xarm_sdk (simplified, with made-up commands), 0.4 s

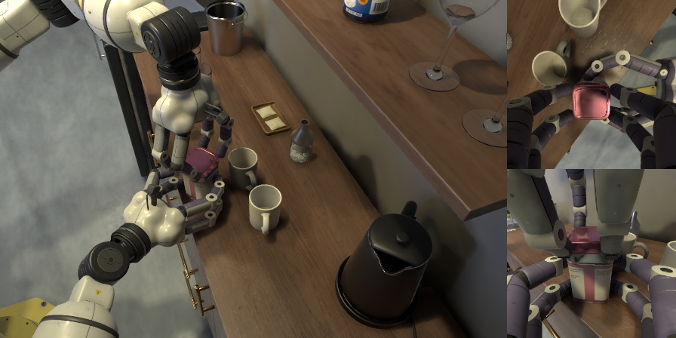R 795 179 50, 55 81 -21, 83 -56 0, 67, tips 30 -46 234, 29 47 234, -29 46 234, -29 -47 234. L 801 187 135, 7 -1 -100, -66 -75 -4, 70, tips 30 47 234, 29 -49 234, -29 -48 234, -29 47 234. Camera 874 -523 884, 6 66 -75, 100 -7 1
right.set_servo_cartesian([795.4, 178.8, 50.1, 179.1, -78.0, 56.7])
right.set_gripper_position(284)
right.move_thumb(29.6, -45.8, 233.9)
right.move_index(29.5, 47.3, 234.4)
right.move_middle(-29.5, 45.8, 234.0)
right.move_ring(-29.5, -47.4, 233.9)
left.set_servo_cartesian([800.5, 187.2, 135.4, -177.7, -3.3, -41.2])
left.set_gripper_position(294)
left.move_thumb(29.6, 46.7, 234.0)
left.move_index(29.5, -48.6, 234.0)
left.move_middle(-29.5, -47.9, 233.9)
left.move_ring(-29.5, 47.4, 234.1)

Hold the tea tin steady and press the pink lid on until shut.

right.set_servo_cartesian([795.3, 178.8, 49.1, 179.3, -77.9, 56.6])
right.set_gripper_position(223)
right.move_thumb(29.5, -24.3, 227.7)
right.move_index(29.5, 13.7, 224.3)
right.move_middle(-29.5, 13.5, 224.3)
right.move_ring(-29.5, -15.4, 224.8)
left.set_servo_cartesian([802.3, 187.0, 131.1, -180.0, -1.3, -41.1])
left.set_gripper_position(231)
left.move_thumb(29.5, 23.7, 227.7)
left.move_index(29.5, -15.2, 224.5)
left.move_middle(-29.5, -16.1, 225.0)
left.move_ring(-29.5, 15.5, 225.1)
